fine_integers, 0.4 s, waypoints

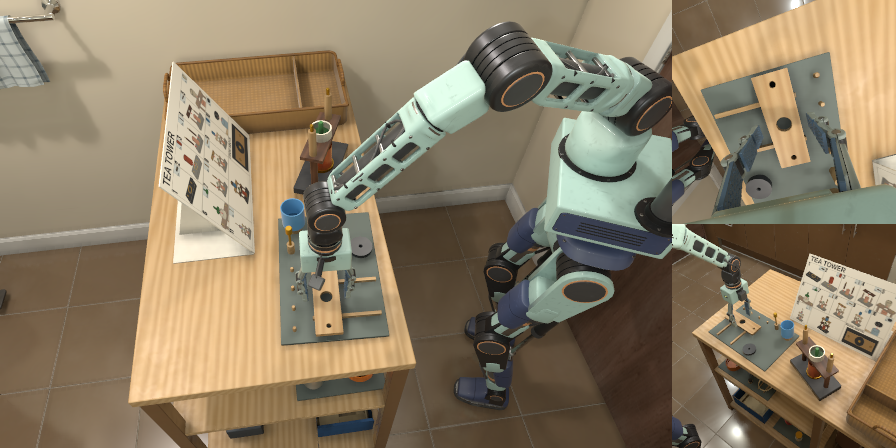R 496 353 54, 1 0 -100, 92 39 1, 78. Base. Camera 308 851 969, 19 -58 -79, -95 -31 0
49569,35298,5415,17256,26182,59,7783,0,0,0

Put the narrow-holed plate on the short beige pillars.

49615,35165,3612,17264,26174,81,7784,-3,-1,0
